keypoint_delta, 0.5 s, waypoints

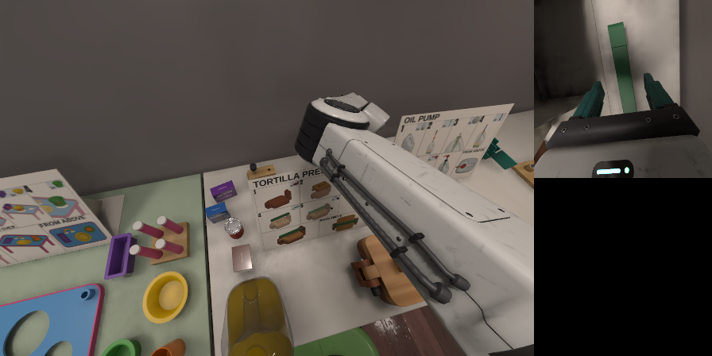R 231 588 388, -36 93 -10, -27 1 96, 70. Base. Camera 680, 0 87 49, 100 0 0

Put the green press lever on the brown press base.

R493520498501500500501499500 B500500500
